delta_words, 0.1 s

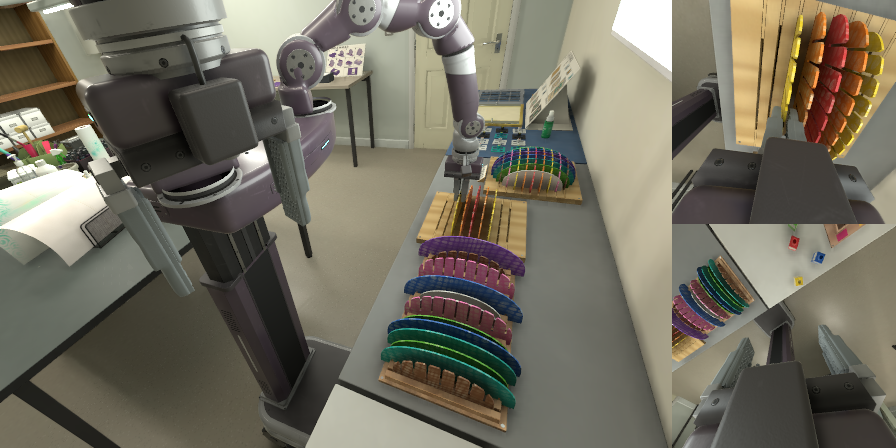R -93 137 191, 0 100 0, -75 0 -66, 94. L 310 518 809, 1 100 2, 89 0 -45, 10. Base. Camera 613, -8 58 81, 99 13 0

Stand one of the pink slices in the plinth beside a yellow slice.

R left 1 tipaway 0 L left 1 up 28 tipaway 0 B500500500
